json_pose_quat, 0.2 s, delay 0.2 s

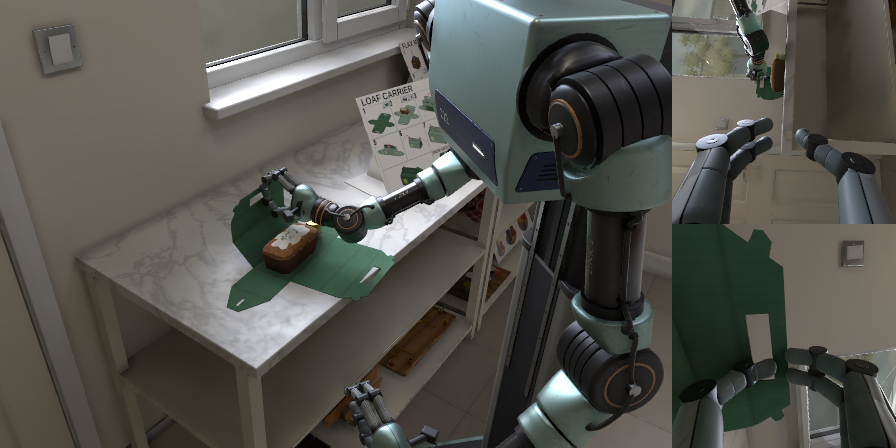R 398 -461 145, 76 -63 15, -12 9 99, 8, tips 0 -16 131, 12 9 132, -12 9 132. L 290 79 0, 27 -96 0, 0 0 -100, 24, tips 0 21 146, 12 -20 147, -12 -20 147. Base. Camera 451 734 748, -16 -84 -51, -98 18 1
{"right": {"position": [0.398, -0.461, 0.145], "rotation": [0.686, 0.590, 0.275, 0.324], "gripper": 0.008, "thumb": [0.000, -0.016, 0.131], "index": [0.012, 0.009, 0.132], "middle": [-0.012, 0.009, 0.132]}, "left": {"position": [0.290, 0.079, 0.000], "rotation": [0.095, -0.097, 0.700, -0.701], "gripper": 0.024, "thumb": [0.000, 0.021, 0.146], "index": [0.012, -0.020, 0.147], "middle": [-0.012, -0.020, 0.147]}, "base": [0.000, 0.000, 0.000]}

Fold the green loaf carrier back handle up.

{"right": {"position": [0.422, -0.481, 0.141], "rotation": [0.591, 0.686, 0.321, 0.277], "gripper": 0.000, "thumb": [0.000, -0.002, 0.122], "index": [0.012, -0.003, 0.125], "middle": [-0.012, -0.004, 0.124]}, "left": {"rotation": [0.094, -0.098, 0.700, -0.701], "gripper": 0.025, "thumb": [0.000, 0.022, 0.146]}}
